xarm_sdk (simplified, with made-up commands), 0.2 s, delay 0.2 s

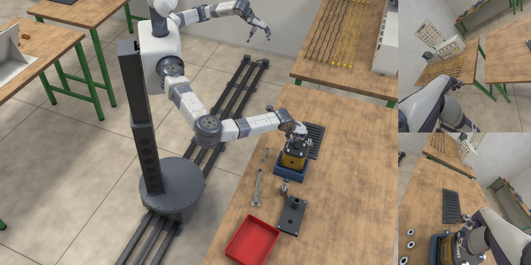R 567 -450 181, 0 0 -100, 93 38 -1, 4, tips 16 34 124, 15 61 125, 7 45 63, -10 42 56, -22 41 51. L 590 205 298, 0 0 -100, -100 0 0, 96, tips 15 12 123, 21 -106 124, 4 -106 125, -13 -107 122, -28 -104 102. Base. Camera 9 -1438 1372, 9 68 -73, 99 -17 -3
right.set_servo_cartesian([567.2, -449.9, 181.3, -179.7, 0.0, 112.0])
right.set_gripper_position(34)
right.move_thumb(15.6, 34.0, 123.7)
right.move_index(15.5, 60.9, 125.1)
right.move_middle(6.8, 44.9, 63.0)
right.move_ring(-10.0, 41.9, 56.2)
right.move_little(-21.7, 40.9, 51.0)
left.set_servo_cartesian([590.3, 205.1, 297.6, -180.0, 0.0, -90.0])
left.set_gripper_position(850)
left.move_thumb(15.0, 12.0, 123.1)
left.move_index(21.1, -105.6, 124.2)
left.move_middle(4.0, -106.2, 125.3)
left.move_ring(-12.6, -106.9, 121.5)
left.move_little(-28.2, -104.4, 102.2)
base.move(0.0, 0.0, 0.0)

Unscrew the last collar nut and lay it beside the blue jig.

right.set_servo_cartesian([568.2, -449.1, 181.7, -179.8, 0.1, 154.1])
right.set_gripper_position(0)
right.move_thumb(16.3, 45.8, 120.0)
right.move_index(17.6, 48.1, 120.3)
right.move_middle(6.8, 45.3, 62.6)
right.move_ring(-10.4, 41.6, 56.6)
right.move_little(-21.2, 40.8, 51.0)
left.set_servo_cartesian([590.4, 205.1, 297.6, -180.0, 0.0, -90.0])
base.move(0.0, -0.1, 0.0)
